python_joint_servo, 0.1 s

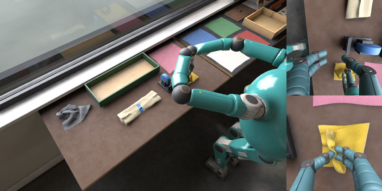R joints 115 17 -78 55 -90 85 -31, 569 84 36, 0 1 -100, 5 -100 -1, 0, tips 0 -7 143, 12 9 145, -12 9 145. L joints 116 77 -80 107 -78 86 56, 500 227 139, -1 -1 -100, 100 0 -1, 37, tips 0 27 145, 12 -26 146, -12 -26 146. Torso joints 375. Base. Camera -14 943 1119, 48 -37 -80, -63 -77 -2
right.servo_j([2.007, 0.304, -1.367, 0.962, -1.578, 1.481, -0.535])
right.gripper.move(0.000)
right.move_thumb(0.000, -0.007, 0.143)
right.move_index(0.012, 0.009, 0.145)
right.move_middle(-0.012, 0.009, 0.145)
left.servo_j([2.031, 1.342, -1.400, 1.870, -1.356, 1.509, 0.976])
left.gripper.move(0.037)
left.move_thumb(0.000, 0.027, 0.145)
left.move_index(0.012, -0.026, 0.146)
left.move_middle(-0.012, -0.026, 0.146)
torso.move(0.375)
base.move(0.000, 0.000, 0.000)

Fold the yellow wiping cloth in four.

right.servo_j([2.010, 0.297, -1.367, 0.956, -1.577, 1.482, -0.533])
right.gripper.move(0.014)
right.move_thumb(0.000, -0.017, 0.145)
right.move_index(0.012, 0.016, 0.146)
right.move_middle(-0.012, 0.016, 0.146)
left.move_thumb(0.000, 0.028, 0.145)
